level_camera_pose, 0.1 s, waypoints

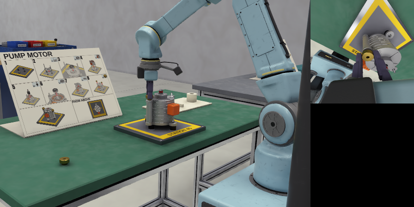R -12 244 1175, 0 100 0, -14 0 99, 24. Camera 382, 1 23 97, 100 -2 0
R497561544500600500486500599024

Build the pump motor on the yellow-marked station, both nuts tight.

R495561544500600499549500587016
